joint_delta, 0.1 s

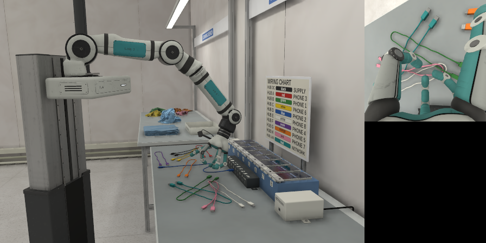R joints -31 86 55 -6 69 -7, 514 243 939, -38 -35 -86, 64 57 -52, 30, tips 0 -23 132, 113 -36 129, 14 19 133, -14 19 133, -111 -36 131. Torso joints 994. Base. Camera 787 -1092 1366, -28 95 -16, 96 28 -3

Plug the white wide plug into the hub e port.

R548476547577468583501t500500500i500500500m500500500r499500500l498499498 B500500500
